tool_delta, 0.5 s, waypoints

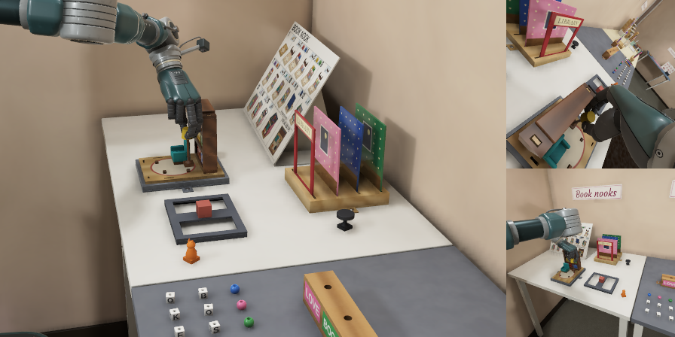R -141 539 1447, -1 100 -3, 52 -2 -85, 17, tips 15 30 124, 23 62 125, 6 63 125, -10 43 56, -22 42 51. Base. Camera 1462, 0 40 92, 100 -1 0

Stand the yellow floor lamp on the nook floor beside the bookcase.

R500499509499498502486t502524492i498488496m499487494r500499500l501499500 B500500500
